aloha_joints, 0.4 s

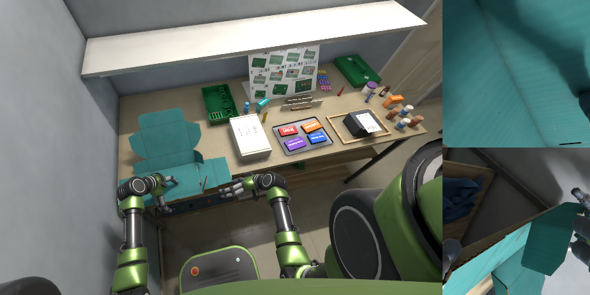R joints 12 -15 93 35 -55 -134, 413 -115 826, 16 87 -47, -60 46 66, 98, tips 0 -58 145, 12 57 146, -12 57 146. L joints 1 -8 95 35 -60 153, 435 129 819, -15 -30 -94, 92 -39 -2, 113, tips 0 65 145, 12 -67 146, -12 -63 147. Torso joints 716. Base. Head -13 58. Camera 92 -16 1707, 51 -12 -85, -23 -97 0
[0.014, -0.136, 1.665, 0.603, -1.054, 2.677, 0.90, 0.000, 0.065, 0.145, 0.012, -0.067, 0.146, -0.012, -0.063, 0.147, 0.213, -0.267, 1.621, 0.606, -0.957, -2.336, 0.78, 0.000, -0.058, 0.145, 0.012, 0.057, 0.146, -0.012, 0.057, 0.146, 0.716, 0.000, 0.000, 0.000, -0.230, 1.018]

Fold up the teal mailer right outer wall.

[0.003, -0.098, 1.597, 0.577, -1.082, 2.698, 0.77, 0.000, 0.063, 0.147, 0.012, -0.060, 0.148, -0.012, -0.061, 0.147, 0.211, -0.256, 1.614, 0.602, -0.961, -2.329, 0.78, 0.000, -0.058, 0.145, 0.012, 0.057, 0.146, -0.012, 0.057, 0.146, 0.714, 0.000, 0.000, 0.000, -0.230, 1.018]
